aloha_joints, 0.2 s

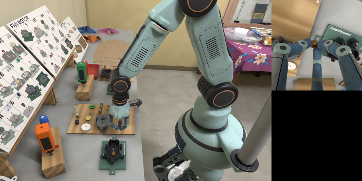R joints -2 17 127 -2 28 -76, 362 11 78, 0 -1 -100, 17 98 -1, 11, tips 0 -19 147, 9 6 148, -9 6 147. Torso joints 276. Base. Camera 357 527 671, -9 -80 -60, -100 5 8
[-0.037, 0.297, 2.217, -0.032, 0.495, -1.331, 0.07, 0.000, -0.019, 0.147, 0.009, 0.006, 0.148, -0.009, 0.006, 0.147, 0.276, 0.000, 0.000, 0.000]

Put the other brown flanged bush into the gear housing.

[-0.152, 0.326, 2.163, -0.042, 0.520, -1.309, 0.05, 0.000, -0.018, 0.146, 0.007, 0.004, 0.147, -0.008, 0.005, 0.146, 0.276, 0.000, 0.000, 0.000]
